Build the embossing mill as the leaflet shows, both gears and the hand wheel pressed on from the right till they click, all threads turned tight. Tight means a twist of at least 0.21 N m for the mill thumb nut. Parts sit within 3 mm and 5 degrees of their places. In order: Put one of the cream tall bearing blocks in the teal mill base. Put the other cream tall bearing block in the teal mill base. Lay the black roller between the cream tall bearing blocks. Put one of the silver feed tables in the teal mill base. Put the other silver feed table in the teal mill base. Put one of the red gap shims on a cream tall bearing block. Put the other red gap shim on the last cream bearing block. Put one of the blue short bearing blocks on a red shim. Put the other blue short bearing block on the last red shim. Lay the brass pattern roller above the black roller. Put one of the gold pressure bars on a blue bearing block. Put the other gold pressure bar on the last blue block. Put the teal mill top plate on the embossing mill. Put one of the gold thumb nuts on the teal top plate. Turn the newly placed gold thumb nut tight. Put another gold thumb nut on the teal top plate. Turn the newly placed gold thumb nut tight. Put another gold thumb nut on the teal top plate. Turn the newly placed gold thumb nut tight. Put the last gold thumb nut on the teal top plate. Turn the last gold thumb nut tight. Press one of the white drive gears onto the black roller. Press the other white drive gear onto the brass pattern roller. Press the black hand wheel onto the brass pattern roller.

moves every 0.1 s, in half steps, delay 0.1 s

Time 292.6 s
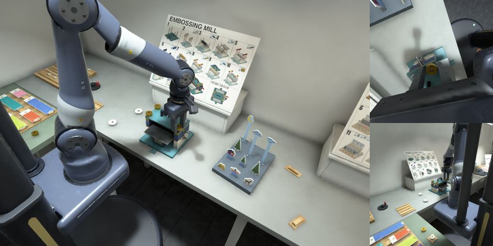C542 R502654407500600499442499419035e442541383

R500500500500390500500
R500500500500390500500
R498500500500390500500
R498500498500390500500
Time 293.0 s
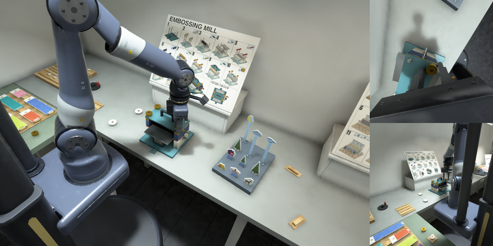C542 R502654407500600500522500402035e442541383

R500500500500390500500
R500500500500392500500
R500498500500390500500
R500498498500390500500
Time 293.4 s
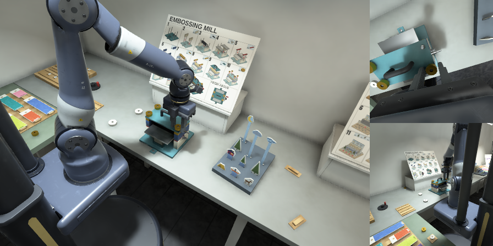C542 R502654407500600500587500450035e442541383

R500500500500390500500
R500500500500390500500
R500500500500390500500
R500500498500390500500
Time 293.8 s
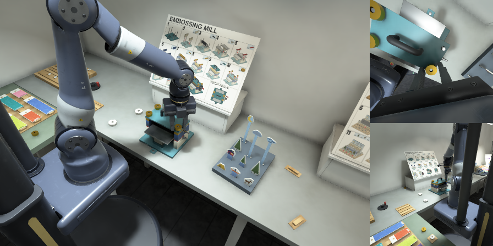C542 R502654407500600499595500531035e442541383

R500500500500390500500
R500500500500394500500
R500498500500412500500
R500498500500434500500
